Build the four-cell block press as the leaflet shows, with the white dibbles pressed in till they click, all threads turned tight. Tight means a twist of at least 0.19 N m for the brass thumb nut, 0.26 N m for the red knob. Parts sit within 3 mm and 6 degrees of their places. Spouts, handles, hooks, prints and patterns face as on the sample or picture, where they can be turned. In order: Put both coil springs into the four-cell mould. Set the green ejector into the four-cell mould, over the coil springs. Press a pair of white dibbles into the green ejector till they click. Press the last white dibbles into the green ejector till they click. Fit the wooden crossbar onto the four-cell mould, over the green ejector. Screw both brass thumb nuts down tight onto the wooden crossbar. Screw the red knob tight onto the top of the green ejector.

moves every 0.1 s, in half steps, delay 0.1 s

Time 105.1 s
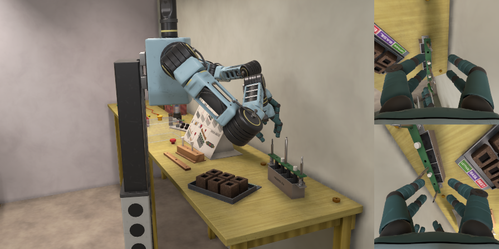C514 R576597590529594519404528507042t518471631i519529631m481529631r481471631e538567509 L583589623534594493592469525042t518529631i519471631m481471631r481529631e526547693

B497504507
B491510520
B483517535
B477523548
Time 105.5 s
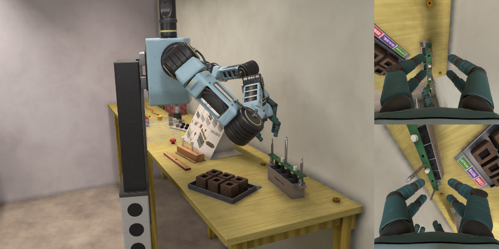C514 R574597595528594521404527504042t518471631i519529631m481529631r481471631e538567513 L579589629534594494591469528042t518529631i519471631m481471631r481529631e521547696

B472529558
B468532566
B466534571
B465535573
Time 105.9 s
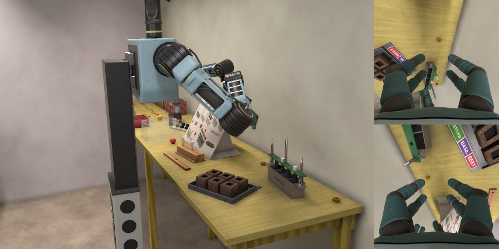C514 R555597627524594525405528486042t518471631i519529631m481529631r481471631e537567536 L555589661535594500584469544042t518529631i519471631m481471631r481529631e489546714

B466534571
B468532567
B471529560
B476524550
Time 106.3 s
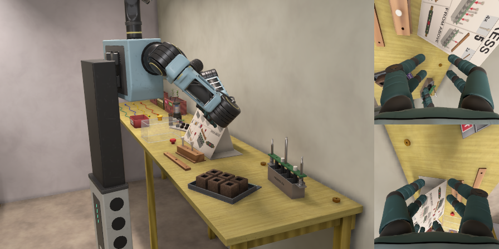C514 R529597656518594529410528466042t518471631i519529631m481529631r481471631e530567564 L521589689534594507573469561042t518529631i519471631m481471631r481529631e445547728

B482518538
B489512524
hold
hold
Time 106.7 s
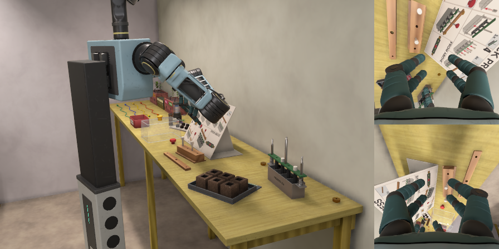C514 R514597668515594531414528457042t518471631i519529631m481529631r481471631e523567578 L502589700533594511566469568042t518529631i519471631m481471631r481529631e420547731

hold
hold
hold
hold
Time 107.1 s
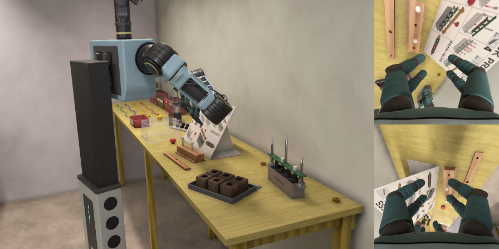C514 R516597667515594531414528458042t518471631i519529631m481529631r481471631e523567579 L505589699533594511567469568042t518529631i519471631m481471631r481529631e420547731

R495498498
hold
hold
R495510507499500503500 L491514504496494502500
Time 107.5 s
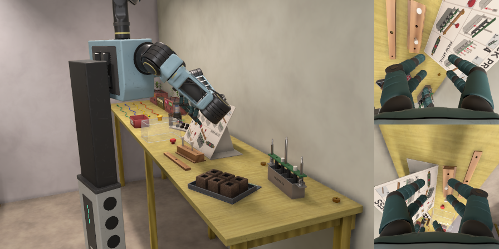C514 R515597667515594531414528458042t518471631i519529631m481529631r481471631e523567579 L504589700533594511567469568042t518529631i519471631m481471631r481529631e419547731

R488522520496500506500 L478530513490488503500
R476540537493498513500 L463552528485478505500
R472552550490498516500 L452568538481472507500
R465562560489498519500 L445582546478466509500
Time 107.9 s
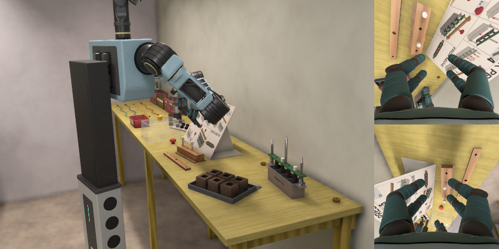C514 R513602671510595528413522456042t518471631i519529631m481529631r481471631e522568582 L500595702530595508561474575042t518529631i519471631m481471631r481529631e416548731

R464566563489498519500 L443588547477464512500
R463566564489498519500 L442588545477464512500
R464562558489498519500 L443584542479464513500
R470554547492500515500 L451574536483468511500
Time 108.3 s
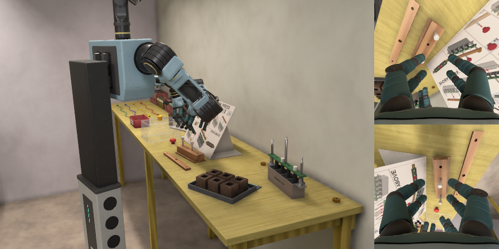C514 R506613682499598521411509454042t518471631i519529631m481529631r481471631e517569594 L490610711523597500545489589042t518529631i519471631m481471631r481529631e405550731

R479544533495500512500 L461558529487474509500
R486530521497500508500 L472540521490482507500
R492518511498500505500 L483524511
hold
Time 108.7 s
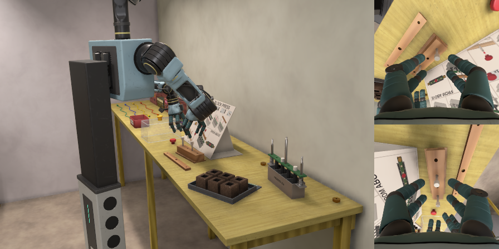C514 R503621689492598517411501454042t518471631i519529631m481529631r481471631e512569602 L484620716519598495532499595042t518529631i519471631m481471631r481529631e399551731

R497502499 L497504499500498500500
hold
L498498496
hold
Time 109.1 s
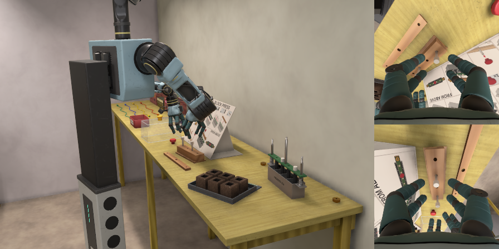C514 R502621689491598517411500454042t518471631i519529631m481529631r481471631e511569603 L483621716518598494530500595042t518529631i519471631m481471631r481529631e399551731

hold
L499498498
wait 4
R502500495 L502498495
hold
hold
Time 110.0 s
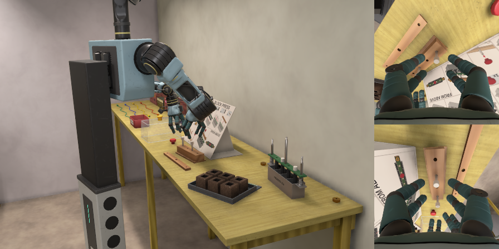C514 R502621689491598517411500454042t518471631i519529631m481529631r481471631e511569603 L483621716518598494530500595042t518529631i519471631m481471631r481529631e399551731

R501498497
hold
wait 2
R500516496 L499516498
R502534495 L497534499
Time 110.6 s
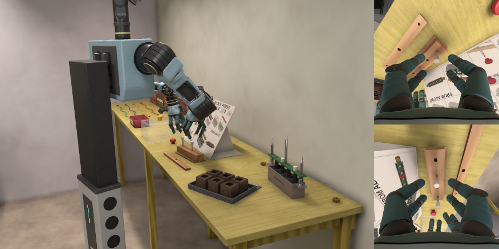C514 R503621689491598517411500454042t518471631i519529631m481529631r481471631e511569603 L483621716518598494530500595042t518529631i519471631m481471631r481529631e399551731

R502550495 L497550499498500501500
R502552495 L499552498
R500542496 L499544498
R500530496 L499530498
